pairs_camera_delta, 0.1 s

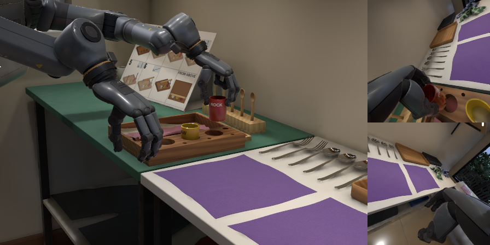R -94 48 943, -1 96 28, 89 14 -43, 55, tips 16 11 124, 27 82 125, 6 83 125, -16 83 121. L 94 -62 1373, 2 96 28, -98 -4 21, 42, tips 18 -17 124, 26 -75 124, 6 -75 125, -14 -43 56. Base. Camera 1264, 2 -96 -29

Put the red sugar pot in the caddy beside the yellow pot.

R: position x=+0 y=+0 z=+0 grip=+1 thumb thumb_x=+0 thumb_y=+0 thumb_z=+0 index index_x=+0 index_y=+0 index_z=+0 middle middle_x=+0 middle_y=+0 middle_z=+0 ring ring_x=+0 ring_y=+0 ring_z=+0 | L: position x=-8 y=+22 z=-8 rotation rx=+0.0 ry=+1.3 rz=+0.3 grip=-15 thumb thumb_x=+2 thumb_y=-22 thumb_z=-4 index index_x=-1 index_y=+10 index_z=-2 middle middle_x=+0 middle_y=+11 middle_z=-3 ring ring_x=+0 ring_y=+0 ring_z=+0 | base forward=+0 left=+0 turn_left=+0.0
